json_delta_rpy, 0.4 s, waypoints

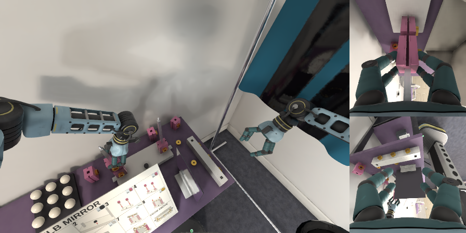R 403 -331 978, -14 49 -86, -97 -26 1, 57, tips 18 -37 131, 19 37 131, -19 36 131, -19 -36 131. L 388 250 925, -25 45 -86, -87 -49 0, 33, tips 19 24 130, 19 -25 131, -19 -25 131, -19 25 131. Base. Head -2 52. Camera 130 -5 1547, 61 -2 -79, -4 -100 0

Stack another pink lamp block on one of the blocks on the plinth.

{"right": {"position": {"x": -0.5, "y": 0.4, "z": 0.3}, "index": {"index_x": 0.0, "index_y": 0.2, "index_z": 0.0}, "middle": {"middle_x": 0.0, "middle_y": -0.2, "middle_z": 0.0}, "ring": {"ring_x": 0.0, "ring_y": -0.2, "ring_z": 0.0}}, "left": {"position": {"x": -0.5, "y": 1.0, "z": -16.5}, "rotation": {"roll": 0.0, "pitch": -0.2, "yaw": -0.1}, "grip": 0.17, "thumb": {"thumb_x": -0.1, "thumb_y": -19.4, "thumb_z": -6.2}, "index": {"index_x": 0.0, "index_y": 32.5, "index_z": -14.7}, "middle": {"middle_x": 0.0, "middle_y": 32.7, "middle_z": -14.8}, "ring": {"ring_x": 0.0, "ring_y": -31.4, "ring_z": -13.8}}, "base": {"forward": -0.1, "left": 0.1, "turn_left": 0.0}}
